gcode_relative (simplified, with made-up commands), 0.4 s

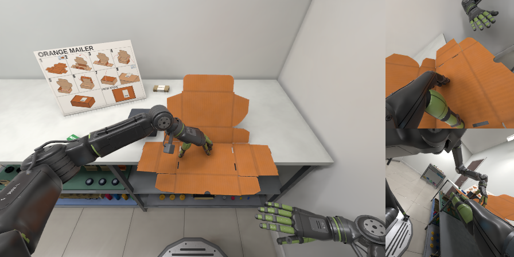R 200 -277 740, 10 49 -87, 17 85 50, 30, tips 55 104 74, 27 144 96, 5 153 102, -18 145 97, -40 123 85. L 450 -10 817, 1 0 -100, -13 99 -1, 96, tips 15 10 124, 20 -101 126, 3 -104 125, -12 -104 122, -28 -103 103. Base. Head 0 47. Camera 99 -1 1337, 68 0 -73, 0 -100 0

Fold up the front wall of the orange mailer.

T1 G91 G1 X27.8 Y53.7 Z-34.2 A1.4 B-0.3 C3.0 S29.8
T2 G91 G1 X-0.4 Y0.0 Z-9.8 A0.3 B-0.1 C0.0 S96.0
